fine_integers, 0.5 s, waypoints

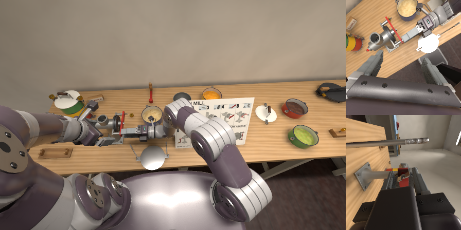R 383 224 170, 0 100 -1, -13 1 99, 44. L 302 259 341, 42 -12 -90, -65 -73 -20, 94. Base. Head -3 56. Camera 13 -2 864, 56 -3 -83, -5 -100 0
38348,22428,17025,-1394,21653,21484,4387,30182,25886,34140,-27970,11337,-6866,9400,0,0,0,-504,9705

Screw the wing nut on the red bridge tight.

38351,22424,17029,-5174,19387,19273,2766,30200,25893,34139,-27955,11336,-6872,9400,-8,30,1,-588,9701
